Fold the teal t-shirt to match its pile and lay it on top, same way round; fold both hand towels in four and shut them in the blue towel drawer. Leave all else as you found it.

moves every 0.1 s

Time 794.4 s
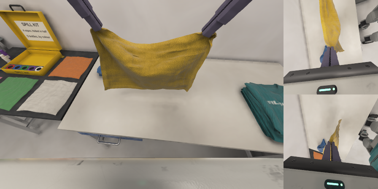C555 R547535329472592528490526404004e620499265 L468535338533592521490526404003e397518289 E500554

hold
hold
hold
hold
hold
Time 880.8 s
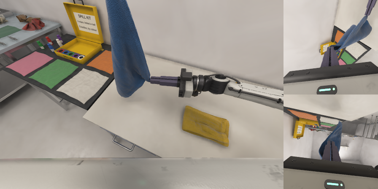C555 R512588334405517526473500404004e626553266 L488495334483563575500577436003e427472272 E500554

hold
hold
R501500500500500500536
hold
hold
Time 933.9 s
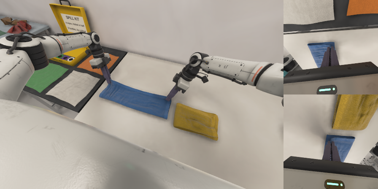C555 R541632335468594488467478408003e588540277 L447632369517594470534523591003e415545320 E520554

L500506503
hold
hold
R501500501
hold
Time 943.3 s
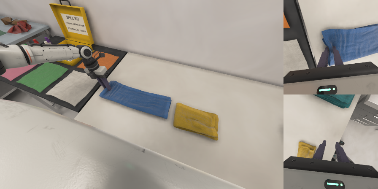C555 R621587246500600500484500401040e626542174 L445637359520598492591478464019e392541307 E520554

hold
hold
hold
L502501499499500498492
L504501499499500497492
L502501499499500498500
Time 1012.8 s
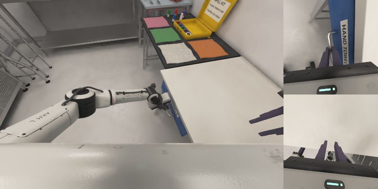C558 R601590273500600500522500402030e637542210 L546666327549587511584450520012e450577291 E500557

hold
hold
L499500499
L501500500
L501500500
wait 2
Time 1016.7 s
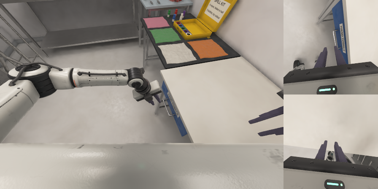C558 R601590273500600500522500402030e637542210 L522633322541591509590458515030e423558299 E500557

L470471492499504507500e480473503
L469472492499504507500e481475501
L468472492499504507500e481476499
L467473491499503507500
L466474491499503507500
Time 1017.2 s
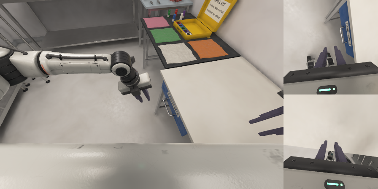C558 R601590273500600500522500402030e637542210 L504617317530595506595470509030e412545299 E500557

L465474491500504507500
L464475491500504507500
L466478491499503507500
L479487494499502505500
L493496498
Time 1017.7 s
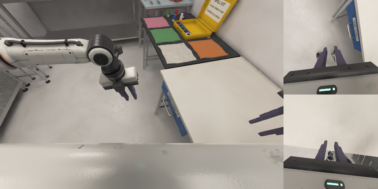C558 R601590273500600500522500402030e637542210 L489607313520598505598479504030e402536295 E500557

hold
hold
hold
hold
hold
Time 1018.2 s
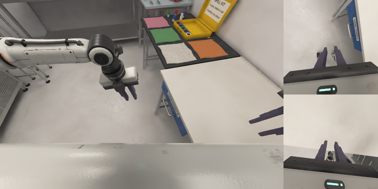C558 R601590273500600500522500402030e637542210 L489607313520598505598480504030e402536295 E500557

hold
hold
hold
hold
hold
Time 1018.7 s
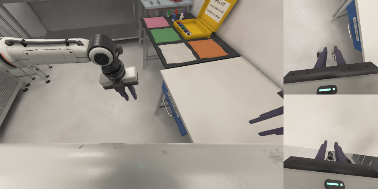C558 R601590273500600500522500402030e637542210 L489607313520598505598480504030e402536295 E500557

done
